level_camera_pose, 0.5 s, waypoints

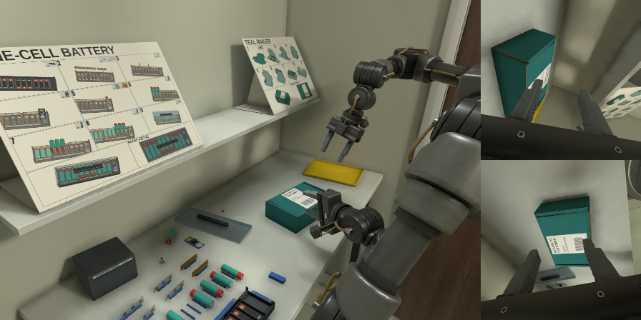R 325 402 997, -36 93 -1, 66 25 -71, 60. L 208 480 794, -41 23 88, -16 -97 18, 50. Base. Camera 613, 0 39 92, 100 0 0
R581601499464593499566525429060 L552620449459523588484403518050 B500500500

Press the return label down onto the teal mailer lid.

done
